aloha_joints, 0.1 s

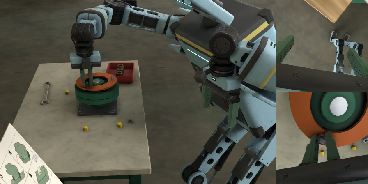R joints 137 37 -101 91 104 -90 155, 551 -207 135, 0 0 -100, -97 23 0, 16. L joints 153 78 -89 118 -66 116 -134, 362 393 250, 0 0 -100, 0 -100 0, 110. Torso joints 377. Base. Camera 992 1224 817, -38 -82 -44, -90 43 -2
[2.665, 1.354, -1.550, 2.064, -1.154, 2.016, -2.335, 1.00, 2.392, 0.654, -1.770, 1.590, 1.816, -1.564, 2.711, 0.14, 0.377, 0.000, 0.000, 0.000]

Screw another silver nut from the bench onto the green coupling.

[2.664, 1.354, -1.551, 2.064, -1.154, 2.016, -2.335, 1.00, 2.393, 0.654, -1.772, 1.590, 1.818, -1.564, 2.824, 0.07, 0.377, 0.000, 0.000, 0.000]
